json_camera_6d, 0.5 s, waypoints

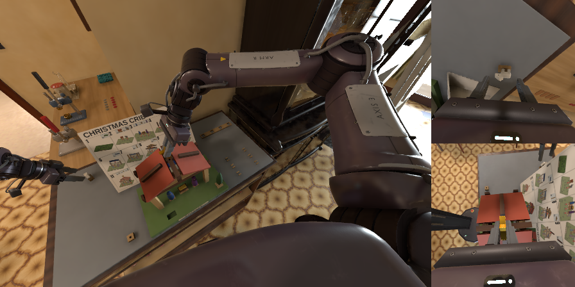R -165 27 481, -43 75 50, -54 -66 52, 12. L -625 141 648, 24 31 92, -82 -45 37, 60. Base. Head -18 50. Camera 674, 0 -63 -77
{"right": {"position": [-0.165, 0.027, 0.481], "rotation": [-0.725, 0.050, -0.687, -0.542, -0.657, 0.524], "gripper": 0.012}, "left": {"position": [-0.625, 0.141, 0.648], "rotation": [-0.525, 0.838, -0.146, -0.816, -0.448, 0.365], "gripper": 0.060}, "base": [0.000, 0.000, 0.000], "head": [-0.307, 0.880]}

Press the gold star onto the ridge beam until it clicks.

{"right": {"position": [-0.166, 0.035, 0.489], "rotation": [-0.725, 0.050, -0.687, -0.542, -0.656, 0.525], "gripper": 0.000}, "left": {"position": [-0.625, 0.141, 0.648], "rotation": [-0.526, 0.838, -0.147, -0.816, -0.448, 0.365], "gripper": 0.060}, "base": [0.000, 0.000, 0.000], "head": [-0.307, 0.880]}
